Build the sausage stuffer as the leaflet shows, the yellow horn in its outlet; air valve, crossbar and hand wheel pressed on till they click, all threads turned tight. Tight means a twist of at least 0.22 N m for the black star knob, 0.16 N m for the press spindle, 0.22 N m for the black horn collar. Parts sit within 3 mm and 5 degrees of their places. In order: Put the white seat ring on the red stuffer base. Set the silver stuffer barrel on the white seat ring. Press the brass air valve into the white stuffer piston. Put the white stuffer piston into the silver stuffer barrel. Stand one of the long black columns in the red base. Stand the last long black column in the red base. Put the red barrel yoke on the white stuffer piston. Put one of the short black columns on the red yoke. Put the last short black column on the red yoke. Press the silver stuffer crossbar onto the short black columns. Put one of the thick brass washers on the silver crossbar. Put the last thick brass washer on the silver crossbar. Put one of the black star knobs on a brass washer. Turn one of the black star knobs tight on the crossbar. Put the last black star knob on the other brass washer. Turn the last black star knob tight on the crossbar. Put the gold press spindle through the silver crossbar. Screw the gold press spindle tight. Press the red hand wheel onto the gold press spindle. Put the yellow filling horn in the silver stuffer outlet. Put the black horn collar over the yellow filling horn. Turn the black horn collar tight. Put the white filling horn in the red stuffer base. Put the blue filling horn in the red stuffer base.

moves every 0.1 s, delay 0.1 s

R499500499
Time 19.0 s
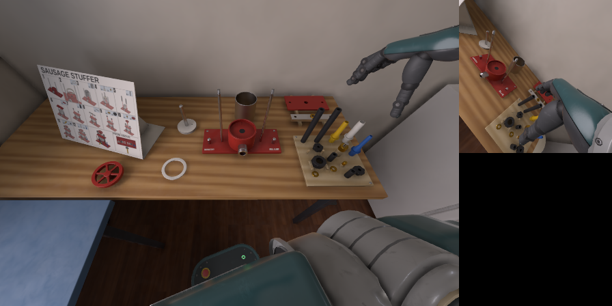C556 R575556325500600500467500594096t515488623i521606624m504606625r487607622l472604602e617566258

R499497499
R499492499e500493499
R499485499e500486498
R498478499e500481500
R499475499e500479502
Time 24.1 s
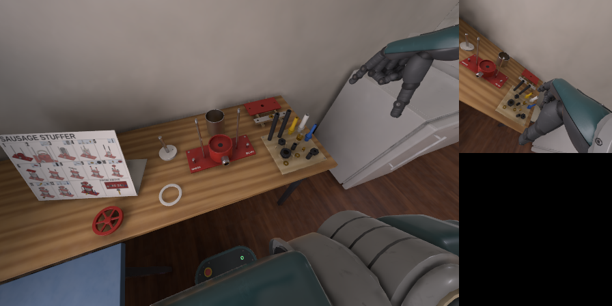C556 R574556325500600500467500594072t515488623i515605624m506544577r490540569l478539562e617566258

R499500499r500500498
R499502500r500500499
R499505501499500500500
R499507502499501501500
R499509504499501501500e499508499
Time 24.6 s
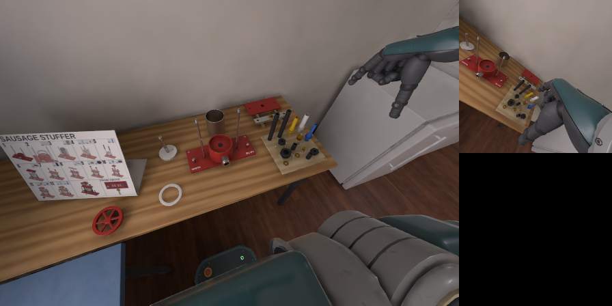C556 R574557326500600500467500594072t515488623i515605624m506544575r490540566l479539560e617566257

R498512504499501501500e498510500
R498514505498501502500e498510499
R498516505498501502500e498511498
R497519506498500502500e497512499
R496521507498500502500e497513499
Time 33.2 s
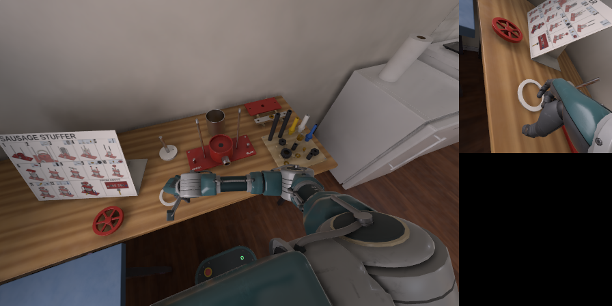C556 R443667308500600500410500544042t515504624i516578610m506544575r490540566l479539560e548617300

Rt501511484i501495500
Rt501510488i501495500
R499500499500500500500t500509495i500497500
Rt501511499
Rt500504499i501495498m500500499r500500499l500500499
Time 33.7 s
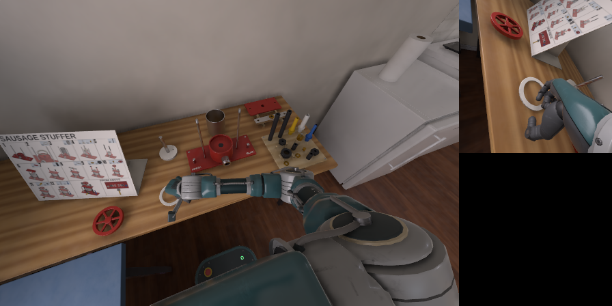C556 R443670308500600501410500544022t516519607i517568608m506544575r490540566l479539560e548618299

Rt500499500i500499500l499500500
Rt500501500l499500500
Rt501503500l500500501
Rr500500501
Rt500506498i501493497m500500499r500500499l501500499
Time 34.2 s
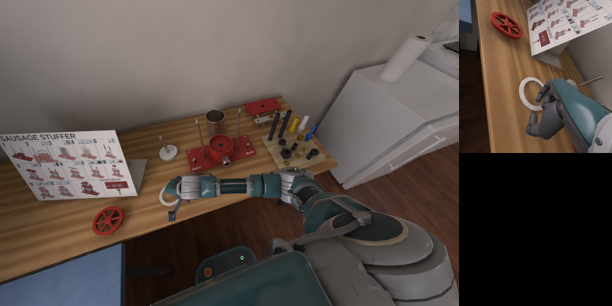C556 R443670308500600501410500544015t517525607i517566608m506544574r490540566l478539559e548618299

Rt500501500i500501500m500500501r500500501l501500500
Ri500501500m500500501
Rr500500501
hold
R499501499
R495507499500499501500
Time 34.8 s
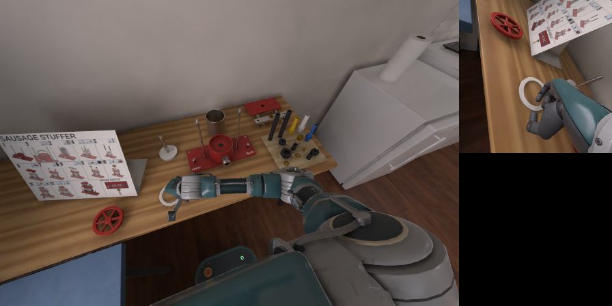C556 R443670308500600501410500544013t517527606i518566607m506544574r490540566l479539560e548618299

R492514498
R494515499
R497512499
R499506499
R500502499
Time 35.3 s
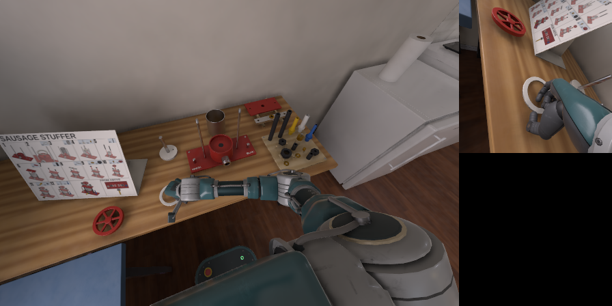C556 R441676308499600500410499543013t517527606i518566607m506544574r490540566l479539560e546620297

R500500499
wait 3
R499501499
hold
R500501498t500503500i500498501
Rt500505500i500496501
hold
R500502499i500495500
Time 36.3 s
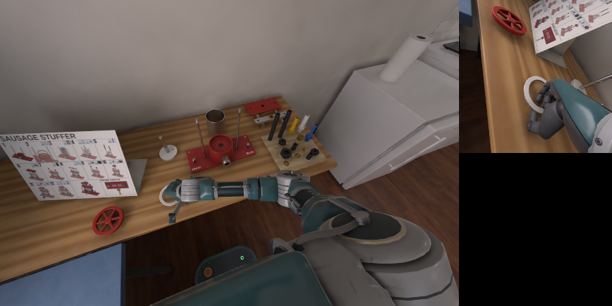C556 R440677308499600501410498543010t517529606i518565607m506544574r490540566l479539560e546620297

Rt500502500i500495500
R500501499
Rt500502500i500496501
Rt500503500i500496501
Ri500495500
Rt500503500i500495500
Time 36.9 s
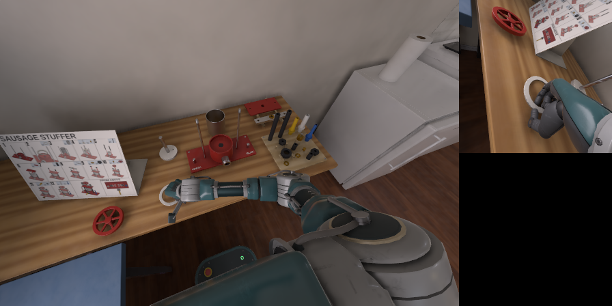C556 R440676308498600501410498543001t517535607i518558608m506544574r490540566l479539560e546620297

Rt500499499i500499499
Rt501502498i501497498m500500498r500500498l500500499
Rm500500497r500500497l500500497
Rt501503499i501496499m500500497
Rt500503499m500500497r500500497
Rm500500497r500500497l500500498
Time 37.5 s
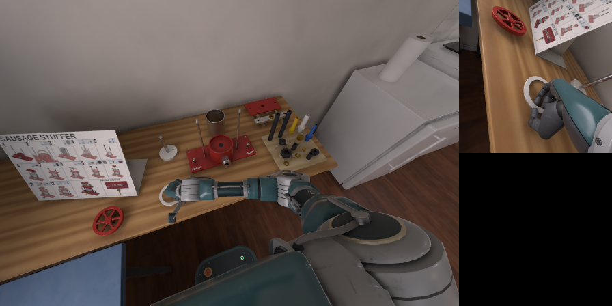C556 R440677308499600501410498543000t518535606i519556607m506544571r491540564l479539557e546620297

Rt500504498i500496498m500500497
Rt500505498i500495498m500500497r500501498l500501498
Rm500500497r500501498l500501498
R500501499500499500500t501506497i501494497m500500497r500501497l501501498
hold
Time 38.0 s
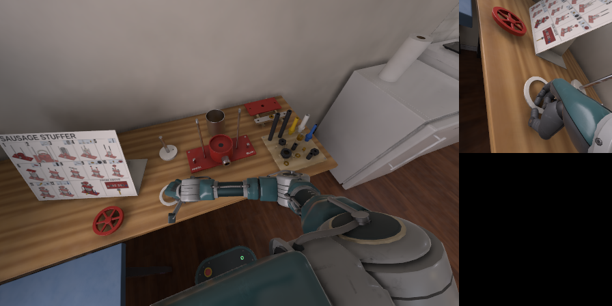C556 R440677308498600500410498543000t518535606i519556608m506544566r491541560l479540554e546620297

Rt501507497m500500497r499501498l500501498
hold
hold
R501487498499501499500m500501499r500501498l500501498
R503473499499502499500
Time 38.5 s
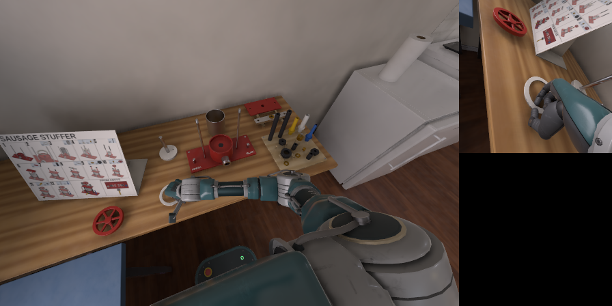C556 R441675308499600500410499543000t518535606i519556608m506544563r490542557l478541552e546619298

R512465506500507499500
R525464512500513499500
R535465518500517500500
R541469522500520500500e531489502
R543473524500521499500
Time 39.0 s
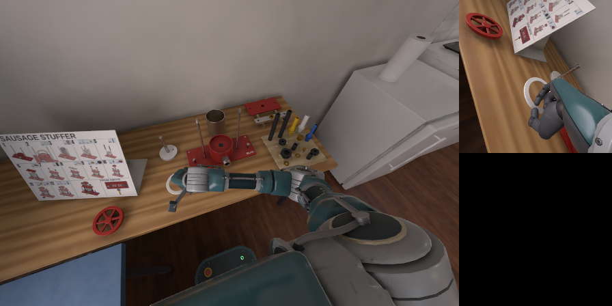C556 R453658314499600499420500561000t518535606i518556608m506545563r490542556l478542551e554616299

R544475526500521499500
R544477527500521499500
R543478529500521499500
R540479534500522500500
R535481539500523500500e514486505
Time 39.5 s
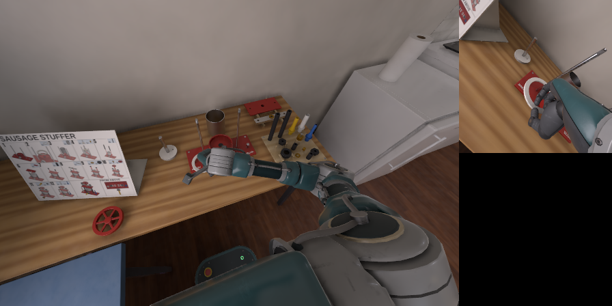C556 R477645330500600499450501587000t518535606i518556608m506545563r490542556l478542551e570610298

R523485544500524499500e498491511
R511490547500523499500
R502497542500519499500
R499503531501514499500
R499509516501508499500
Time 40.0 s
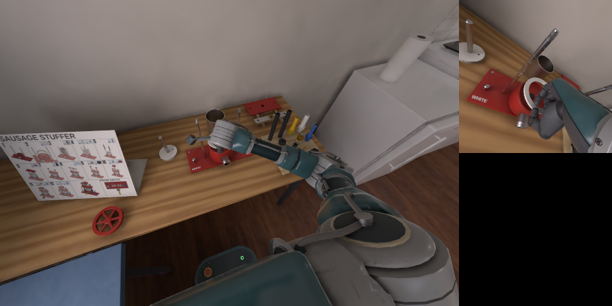C556 R486640353500600497488502599000t518535606i518556608m506545563r490542556l478542551e568607303

R500512505
R500509499
hold
hold
hold
hold
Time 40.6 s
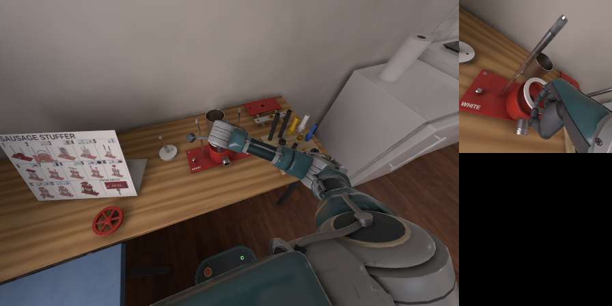C556 R486644356500600498492502600000t518535606i518556608m506545563r490542556l478542551e565608303

Rt500506498i501493496r500501500
hold
hold
R500501499
R500503499499500500500
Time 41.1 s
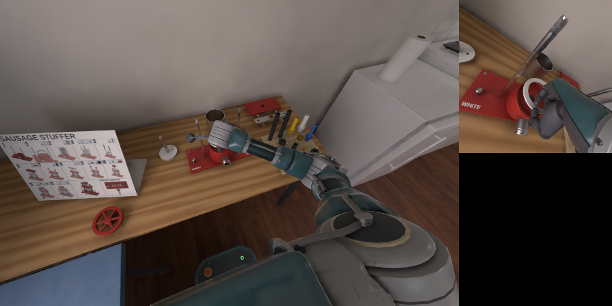C556 R486645356500600498492502600000t517535607i518556608m506545563r490543556l478542551e565608303

R500504499499500501500
R499505499499500501500
R500505499498500501500
R500505499498500501500
R500505499
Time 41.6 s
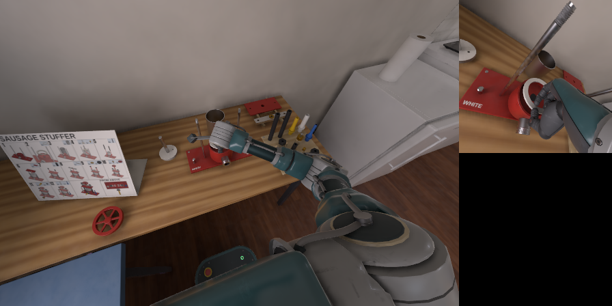C556 R486648356498600495492505600000t517535607i518556608m506545563r490543556l478542551e565609302

R500505498499500501500
R499505498498500501500
R500504499
R499504499499500500500
R500505499
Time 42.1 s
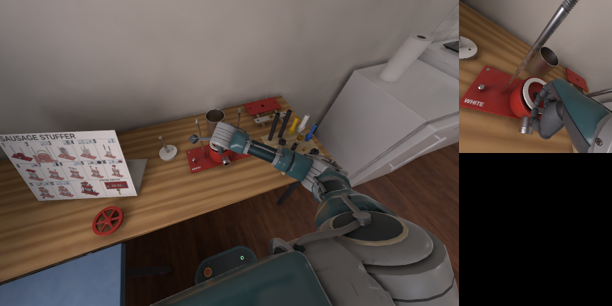C556 R486650356497600493492507599000t517535607i518556608m506545563r490543556l478542551e565609301

R500505499
R500505499
R499505499
R498505500
R499503500
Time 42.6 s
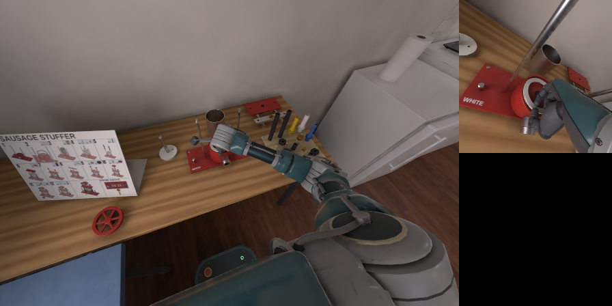C556 R486653356497600492492508599000t517535607i518556608m506545563r490543556l478542551e565610301

hold
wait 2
Rt500503499i501496498
R499500499500501500500t500501500i500499500
Rt500499500i500501500
Rt500498500i500502500
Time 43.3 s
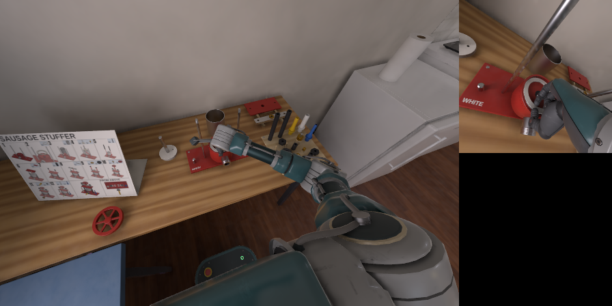C556 R486654356497600492493508599000t517535607i518556609m506545563r490543556l478542551e565610301

Rt500496501i499503500
Rt500495502i499504500
Rt500491499i499509499m500499504r500499504l500499503
R500493499t500490500m500498507
R500482500t500490500m500498508r500498507l501498506e503492507
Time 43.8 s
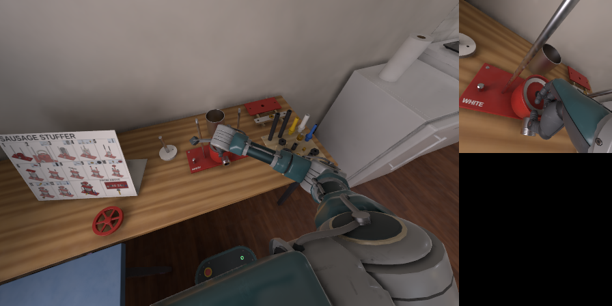C556 R486653356497600492493508599013t517527606i518565608m506543566r490542559l478541553e565610301

R498474507t500499500m500500506l500499503
R495472518t500503500m500501504r499500503l501498503
R491473532501502500500m500501503r500500502l500499503
R487472546501503500500t500503500r500500502
R486475555501504499500
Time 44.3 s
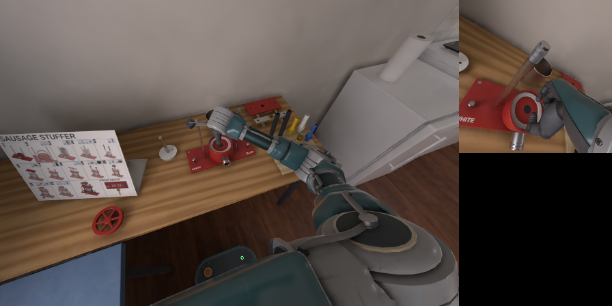C556 R482639370497600493495507600014t517526607i517567607m506543574r490541564l478539558e557604310

R486480560502506499500r500500502l500500501
R488487560503508500500r500499501e461478523
R490493557504510500500
R493500549504511499500
R495508536504512499500
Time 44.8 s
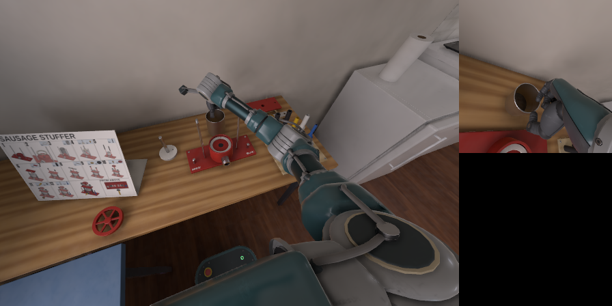C556 R477634401497600496511504599013t517528607i517567607m506544574r490540566l478539559e536593321

R498513522504509499500
R499516508503504499500
R500514500
hold
R500501499
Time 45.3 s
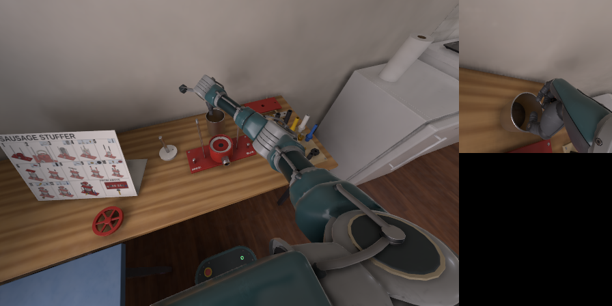C556 R476640407498600499519501598013t517528607i517567607m506544574r490540566l478539559e529592321

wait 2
Rt500499501i500502502m500500501
Rt500488510i499513505m499503511r500500506l501500502
Rt500467515i500538509m498527535r498508527l501500517
Rt498447506i502552502m498565539r496543548l497520540
Rt498450492i504545496m499580522r495581536l492561539
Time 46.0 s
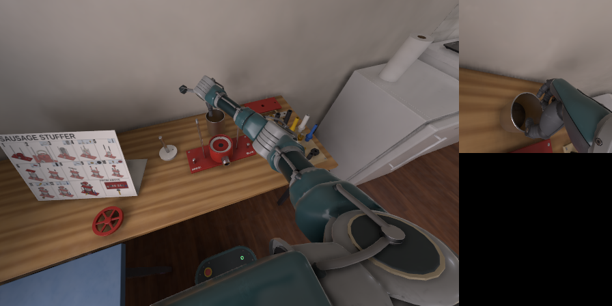C556 R476641408498600499519501598071t517498622i517601617m504566608r489547594l479539578e529592321

Rt497466485i504528490m500559502r495576515l489581512
Rt499486489m500528493r502549494l493568486
Rm500511495r503517493l498534479
Rt501498498r503510494
R499504498t500507506i500494505m500498504r502499503l503496505
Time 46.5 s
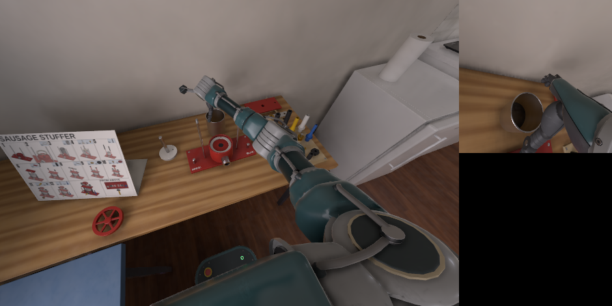C556 R476641408498600499519501598096t515465607i521629607m504628609r487625608l469623586e529592321

R499513499t500510509i500490509m500490509r500497503l502497504
R499521499501501500500t500508507i500497502m500498501r500496504l501497504
R499523498t500499499i500499501m500498501r500498501
R498520498t500500499i500497502m500497502r500496503l501496504
R499514498m500496504
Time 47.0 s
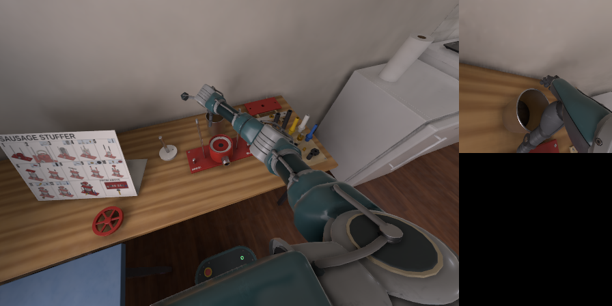C556 R476650408498600500520501598096t515471613i521624612m504625613r487624611l471620589e527595320

R500509498t500506505i500491507m500491507r500491506l501492507
R500503499500499500500t500509506i500488508m500488508r500488508l500489508
R500500499i500487508m500487508r500488507l500489508
Rt500506503i500485506m500487505r500489505l500490506
Rt500506503i500497501m500487502r500488502l500491505
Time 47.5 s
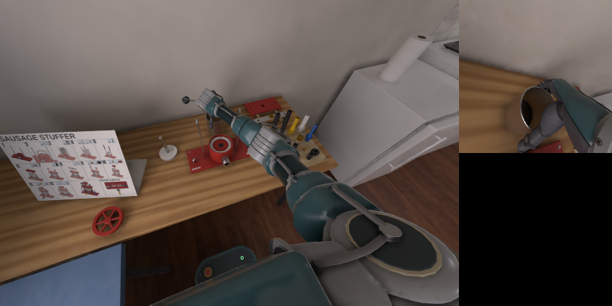C556 R476653408498600500519500598096t515481619i521609623m504608625r487608621l473602604e526595319

Rt500507504m500488501r500490501l500490505
Rt500507503m500488500r500488500l499495502
Rt500510503m500501500r500495500l500496502
Rt501514503i500493502m500495500r500501500l500506497
R499499498t500530504i500484505m500490501r500503500
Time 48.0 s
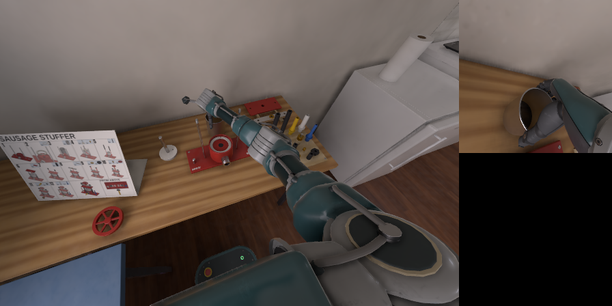C556 R476653408498600500519501598096t515488623i521608623m504602625r487598621l472593608e526596319

Rt500540502i500478505m500484501r500500501
Rm500482500r501492501
Rt500541503i499474505m501476499r501490501l500497502
Rr501491501l500495502
Ri499476505
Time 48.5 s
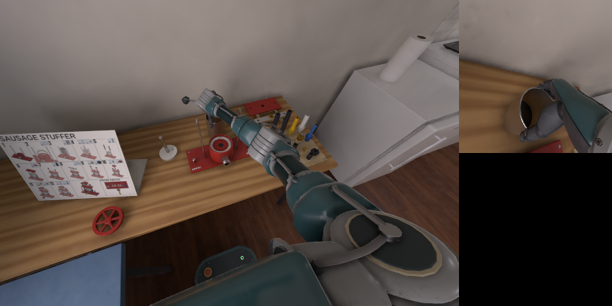C556 R476653408498600500519500598096t515490623i521604624m504601625r487598622l472598606e526596319

R500493498500500500500t500545503m501479499r501494500l500498501
R500481498
R501465494500498500500e515493505
R500450486501494500500e525492506
R502446476500489500500i498477504r500493501
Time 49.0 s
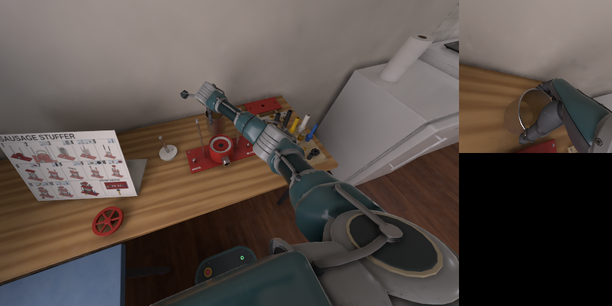C556 R476643406498600500517501599096t515489623i522604625m504600626r488596622l472594607e530595319

R502447469500485500500
R504454462499483500500
R506464454499483500500
R510476449499483500500t499545503i499479504r501494500e540502491
R513490447499483500500e542504486
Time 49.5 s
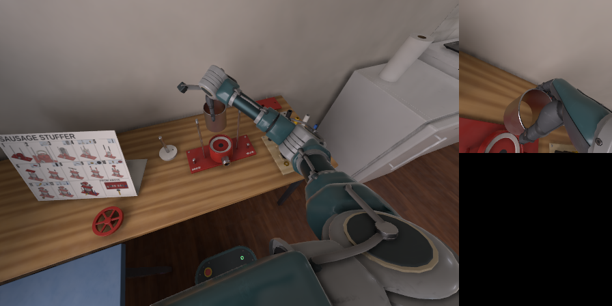C556 R479620386498600500489499599096t515489623i521603625m503600626r487596622l472594607e549594319

R513501452499485500500e538506484
R511509461499488500500
R507513474499492500500
R502514488
R499511496
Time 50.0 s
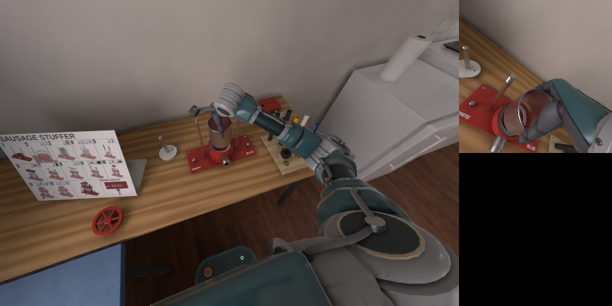C556 R485625367498600499467500595096t515489623i521604625m503600626r487596622l472594607e567598310

hold
hold
R500498498
hold
hold
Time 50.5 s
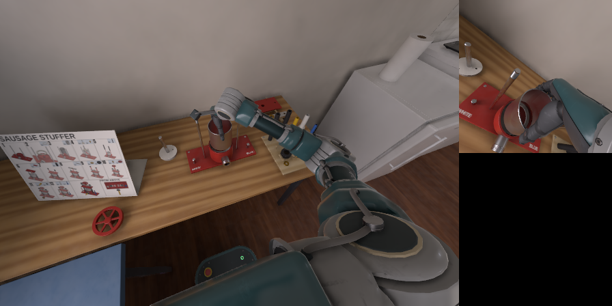C556 R485626366498600499468500595096t515489623i521604625m503600626r487596622l472594607e567599310

hold
hold
Rt498544503i497478504m502480499r501493501
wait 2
R499498498
R498499497
R497501497499500500500
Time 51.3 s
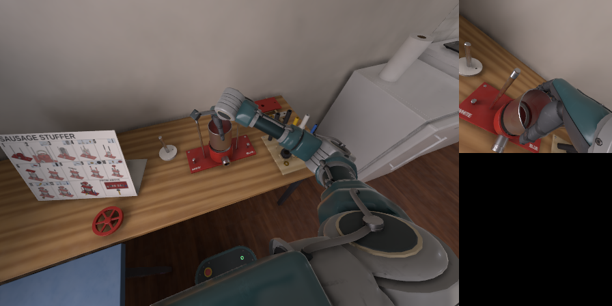C556 R485626366498600499468500595096t514489623i520603625m504600626r487596622l472594607e567599310

R498502497
R499502498
R500502499
R500503499
R500503499
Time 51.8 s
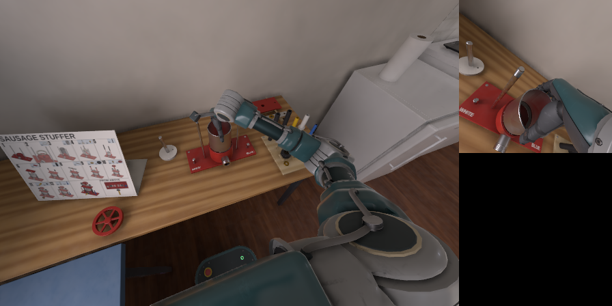C556 R484628366497600498468501595096t514489623i520603625m504600626r487596622l472594607e567600309

R499502499
R499502499
R499502498t500544503i498479504r501494501
R500500498
hold
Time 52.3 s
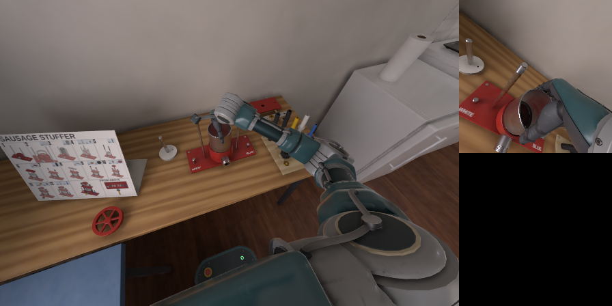C556 R484630366497600498468501595096t514489623i520603625m504600626r487596622l472594607e567600309

hold
R500500498t499522504i499490503m501490500r501497500
Rt499500500i500499500m500500501r500500499
Rt500499499i500501500m500501500r500501500l500501500
R499500499t500500499m500502500r500502500l500502499
Rt500500499i499501500m500503500r500503501l500503499
Rt500499499i500503499m500503500r500503500l500504498
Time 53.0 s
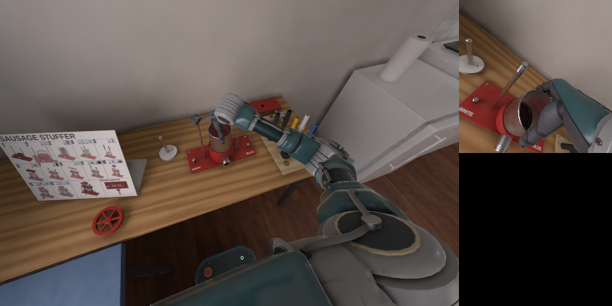C556 R484631366497600498468501595096t514486622i521605624m504601626r487598622l472594607e567600309

Rt500492496i500512494m500512495r500513496l500509495
R500493499t500492496i500511494m500512494r500513495l499515491
R500482499t501495497i500509495r500513495l500513492
R500477499t501499499r500507497l500509494
R501479499i501504497l500504497
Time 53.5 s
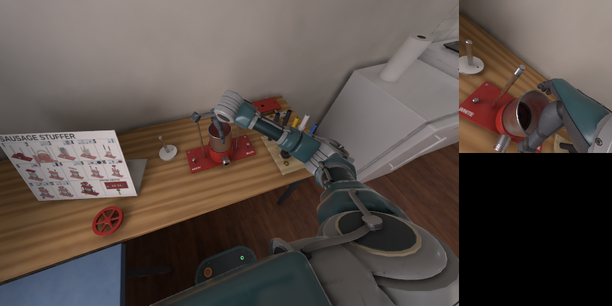C556 R484626366497600498468501595096t515478618i520613621m504614621r487613618l472610598e566599310

R501486499i501504497
R500493499i501504497
Ri500504497
Ri500504497
Ri500504497
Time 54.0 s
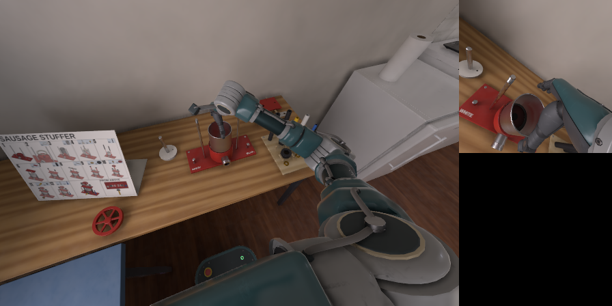C556 R485621366498600498468501595096t515479618i521614621m504615620r487616617l472613596e566597311

Ri500503497m500499500
Rt500501501i498500499m500484502r500492502l500499501
Rt500505504i496496502m501449490r500460501l501479510
Rt500507505i495494502m502437470r501433479l505444504
Rt500509505i496495502m502449456r503436453l507429477
Rt500505502m502476464r505464450l506449455
Rr503490473l505480459
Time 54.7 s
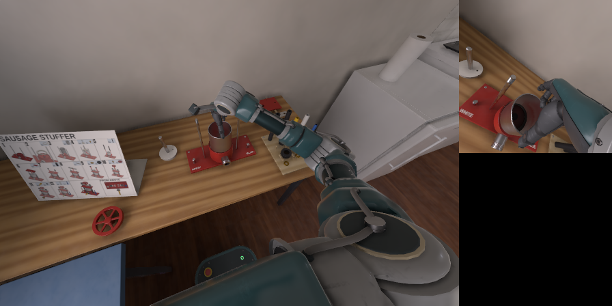C556 R485621366498600498468501595079t515485622i516608623m505551594r488549598l473559601e566597311

R499499499m500498493r500499490l502498482
Rr500500496l501500495
Rl500500498
Rl500500498
hold
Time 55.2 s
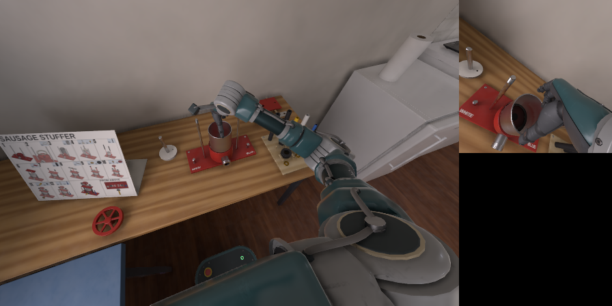C556 R484621366498600498468501595072t515488623i515604624m506544574r490540566l479539560e566597311

Rl500500499
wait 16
R504485500500502501500t500508502i500497501
R512471502500505501500t500514501i500491501
R529466506501512501500t500516501i500488501e515484503
R545470510501519502500t500512500i500490500e525483497
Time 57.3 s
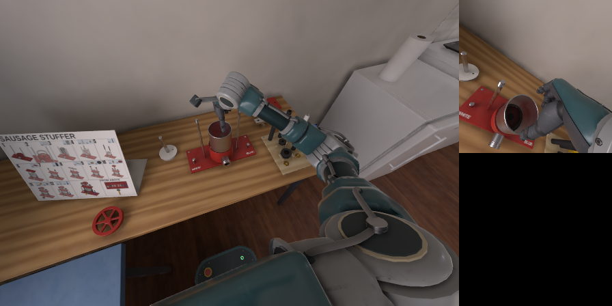C556 R488614367496600498473501596058t515497625i515597626m506544574r490540566l478539559e567595312

R558482510501524503500t500511500
R563496506501527503500t500513500i500494499
R563509501501529503500t500513500i500489500
R561517496501530503500t500511500i500489500
R559523494501530502500t500509500i500489500
